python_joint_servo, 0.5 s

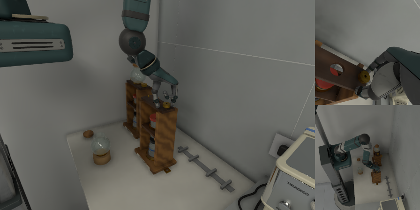R joints 26 45 142 -45 0, 400 -151 295, 0 0 -100, 89 -45 0, 21, tips 15 23 125, 15 74 126, 7 43 74. Torso joints 902. Base. Camera -14 -530 540, 64 65 -41, 72 -69 4
arm.servo_j([0.460, 0.786, 2.486, -0.778, 0.003])
arm.gripper.move(0.021)
arm.move_thumb(0.015, 0.023, 0.125)
arm.move_index(0.015, 0.074, 0.126)
arm.move_middle(0.007, 0.043, 0.074)
torso.move(0.902)
base.move(0.000, 0.000, 0.000)

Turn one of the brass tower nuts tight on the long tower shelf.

arm.servo_j([0.501, 0.787, 2.423, -0.717, 0.004])
arm.gripper.move(0.019)
arm.move_index(0.015, 0.069, 0.125)
arm.move_middle(0.006, 0.043, 0.074)
base.move(0.000, 0.000, -0.001)
